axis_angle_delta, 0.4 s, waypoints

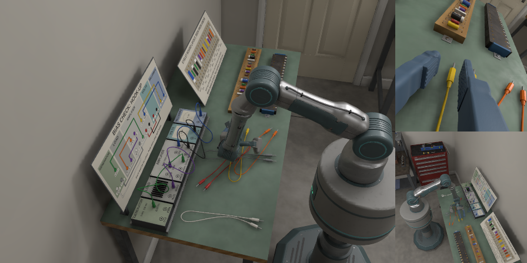R 536 -191 39, 6 -92 -40, -98 -12 14, 32. Base. Camera 252 995 1328, 26 -63 -73, -94 -33 -5

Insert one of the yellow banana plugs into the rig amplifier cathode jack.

position: 0.2 -0.8 -1.8; rotation: -0.30 -0.70 0.65 0.3; gripper: 1.8
base: 0.0 0.1 0.0
